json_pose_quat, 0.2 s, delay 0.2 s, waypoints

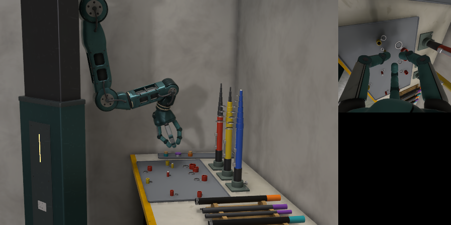R 367 -175 106, 20 -29 -94, 15 -94 32, 24, tips 0 -20 153, 18 10 153, -18 10 153. Base. Camera -1062 -1232 548, 79 59 -17, 61 -80 1
{"arm": {"position": [0.367, -0.175, 0.106], "rotation": [0.154, 0.980, 0.090, 0.087], "gripper": 0.024, "thumb": [0.000, -0.020, 0.153], "index": [0.018, 0.010, 0.153], "middle": [-0.018, 0.010, 0.153]}, "base": [0.000, 0.000, 0.000]}

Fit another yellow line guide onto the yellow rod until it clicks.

{"arm": {"position": [0.366, -0.154, 0.077], "rotation": [0.034, 0.999, -0.006, 0.022], "gripper": 0.023, "index": [0.017, 0.010, 0.152], "middle": [-0.017, 0.010, 0.152]}, "base": [0.000, 0.000, -0.001]}
